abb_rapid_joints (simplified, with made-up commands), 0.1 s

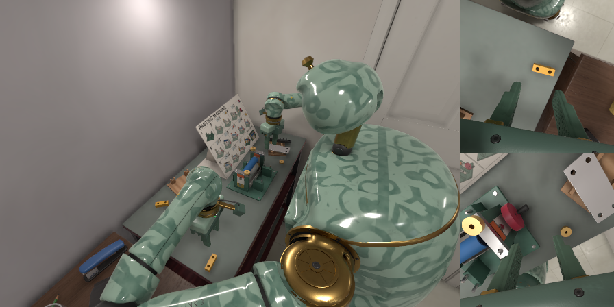R joints 84 87 -73 129 -126 110 27, 367 -384 929, 1 0 -100, -36 -93 0, 44. L joints 95 44 -79 135 133 -121 -43, 356 152 951, 0 0 -100, -8 100 0, 44. Torso joints 262. Base. Camera 125 425 1514, 40 -69 -61, -88 -48 -3
T_ROB_R: MoveAbsJ [83.5,87.5,-72.6,128.9,-126.1,109.6,26.8], v10, fine, tool0;
T_ROB_R: g_MoveTo 43.6;
T_ROB_L: MoveAbsJ [94.6,44.2,-78.8,135.4,133.0,-120.9,-42.8], v10, fine, tool0;
T_ROB_L: g_MoveTo 43.6;
Set_torso [261.6];
Set_base [0.0,0.0,0.0];

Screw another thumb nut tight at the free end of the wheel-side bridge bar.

T_ROB_R: MoveAbsJ [81.8,90.5,-73.2,130.1,-125.2,106.3,11.8], v150, fine, tool0;
